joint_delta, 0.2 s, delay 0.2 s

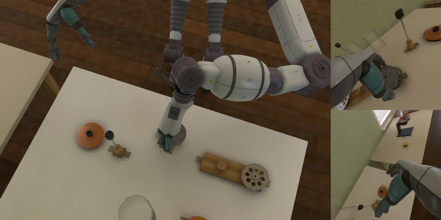R joints 117 79 -44 141 -108 108 -18, 584 -364 1140, 75 32 -58, 7 -91 -42, 119, tips 21 -14 152, 30 130 154, 6 130 155. L joints 109 28 -68 112 47 -93 57, 739 -45 897, 1 5 -100, -96 26 0, 88, tips 21 -3 153, 30 -112 154, 6 -112 154. Torso joints 291. Base. Camera 1139 17 2011, -40 -8 -92, -11 99 -4

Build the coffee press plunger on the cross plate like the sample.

R500501500500500499500500t500500500 L493482485499475495512485t500496500i500503500m500501500 B500500500
